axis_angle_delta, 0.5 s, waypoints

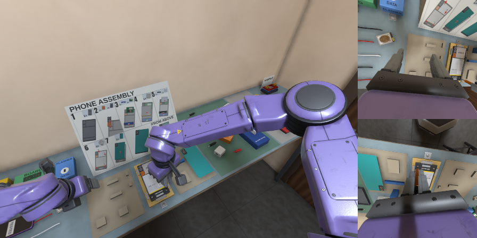R 438 -43 894, 0 0 -100, -55 83 0, 11. L 456 224 909, 49 -3 -87, 22 -96 15, 70. Base. Camera 132 -19 1451, 73 -17 -66, -22 -97 0

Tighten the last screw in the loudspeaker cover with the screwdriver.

right position: 0.0 0.2 -0.3; rotation: 0.00 0.00 -1.00 55.6; gripper: 0.0
left rotation: -0.89 0.44 0.13 0.1
base: 0.0 0.0 0.0
